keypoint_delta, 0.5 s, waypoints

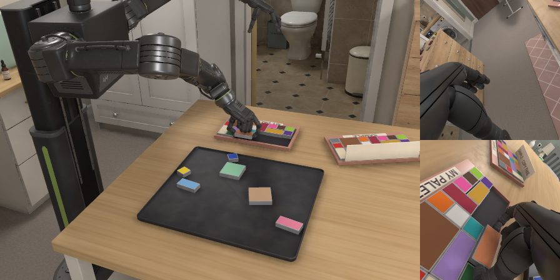R 75 625 1095, 0 100 0, 92 0 -40, 36, tips 12 7 96, 12 74 96, 5 38 53, -9 36 47, -18 35 43. L 170 405 1447, 0 100 0, -100 0 3, 81, tips 13 10 103, 18 -89 104, 3 -90 105, -11 -90 102, -24 -88 86. Base. Camera 1496, -2 50 86, 100 5 0

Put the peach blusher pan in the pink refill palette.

R500500500495500502505500498t500495504i500501503m500500501r501499500l501500500 L500499500 B500500500
